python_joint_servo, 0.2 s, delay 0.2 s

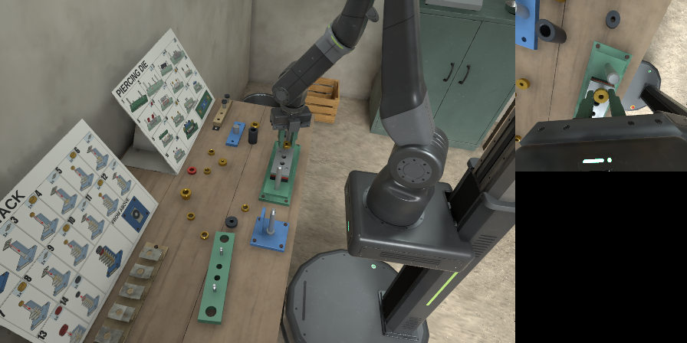R joints 20 33 114 -1 33 -129, 366 -182 81, 0 -1 -100, -94 -34 0, 27. Torso joints 465. Base. Camera 381 665 775, 6 -71 -70, -99 -14 6
arm.servo_j([0.349, 0.578, 1.984, -0.010, 0.578, -2.254])
arm.gripper.move(0.027)
torso.move(0.465)
base.move(0.000, 0.000, 0.000)

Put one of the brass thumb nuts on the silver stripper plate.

arm.servo_j([0.349, 0.595, 1.989, -0.011, 0.556, -2.255])
arm.gripper.move(0.018)
